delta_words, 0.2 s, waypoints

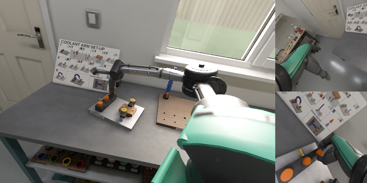R -93 414 615, 0 100 0, -19 0 98, 18, tips 14 28 124, 24 59 126, 6 62 125, -10 43 56, -22 42 51. L -357 -1 225, 0 100 0, 80 0 -60, 96, tips 15 12 123, 21 -106 124, 4 -106 125, -13 -107 122, -28 -104 102. Base. Head -53 26. Camera 487, 8 53 84, 99 -14 0

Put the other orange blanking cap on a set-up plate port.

R right 0 cw 44 close 15t503514496i498494498m500493497r500500500l501499501 L right 0 tipaway 0 B500500500 E504498
